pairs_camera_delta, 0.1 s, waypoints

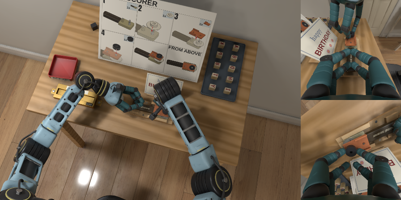R 70 25 1167, 8 25 96, -75 -62 23, 23, tips 19 -19 131, 19 20 131, -19 13 130, -19 -11 129. L -45 14 1180, 85 38 37, -26 91 -34, 0, tips 19 6 130, 19 -7 130, -19 -6 130, -19 7 130. Base. Camera 1964, 0 -35 -94

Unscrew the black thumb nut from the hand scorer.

R: position x=+0 y=+0 z=+0 grip=-16 thumb thumb_x=+0 thumb_y=+12 thumb_z=-4 index index_x=+0 index_y=-20 index_z=-7 middle middle_x=+0 middle_y=-12 middle_z=-6 ring ring_x=+0 ring_y=+13 ring_z=-6 | L: position x=+0 y=+1 z=+3 rotation rx=-0.5 ry=+0.1 rz=-0.1 thumb thumb_x=+0 thumb_y=-1 thumb_z=-1 index index_x=+0 index_y=+4 index_z=-1 middle middle_x=+0 middle_y=+3 middle_z=-1 ring ring_x=+0 ring_y=-2 ring_z=-1 | base forward=+0 left=+0 turn_left=+0.0
